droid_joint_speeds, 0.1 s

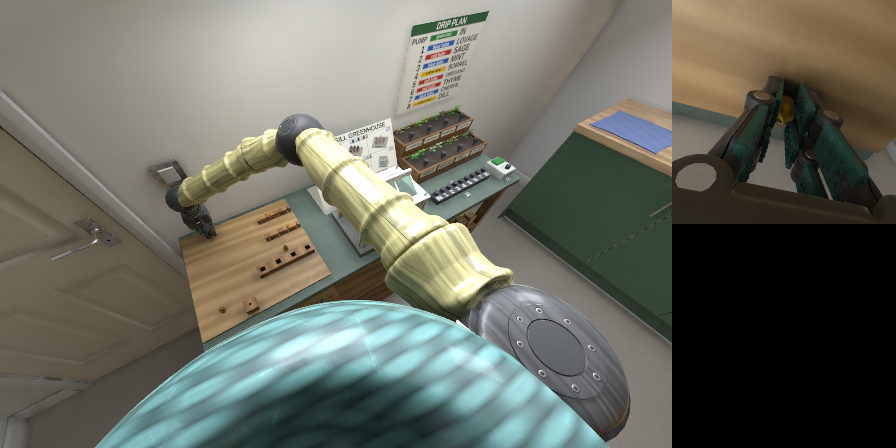R joints 89 -3 56 65 -86 -55 65, 838 203 881, 17 2 -99, -10 99 0, 14. Torso joints 825. Base. Head -25 53. Camera 117 -32 1665, 54 -25 -80, -42 -91 0

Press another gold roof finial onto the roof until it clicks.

[0.15, 0.05, 0.00, 0.16, 0.07, -0.03, 0.04, 1.00, 0.000, 0.000, 0.000, 0.00, 0.00, 0.00]
